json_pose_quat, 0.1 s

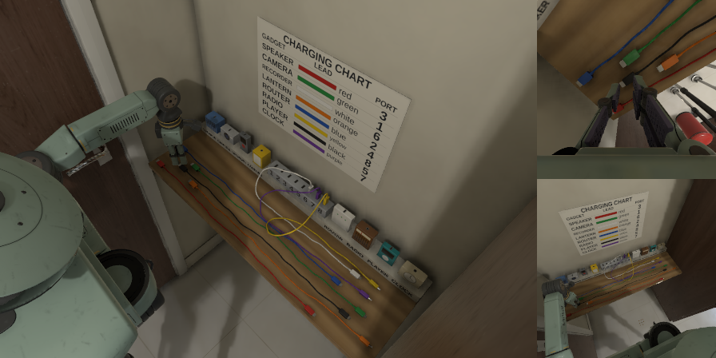R 583 359 58, 0 1 -100, -59 -81 0, 21. Base. Camera 232 -410 960, 43 44 -79, 73 -69 1
{"arm": {"position": [0.583, 0.359, 0.058], "rotation": [0.002, -0.951, 0.309, 0.002], "gripper": 0.021}, "base": [0.000, 0.000, 0.000]}

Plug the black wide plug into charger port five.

{"arm": {"position": [0.583, 0.354, 0.059], "rotation": [0.002, -0.996, 0.088, 0.002]}}
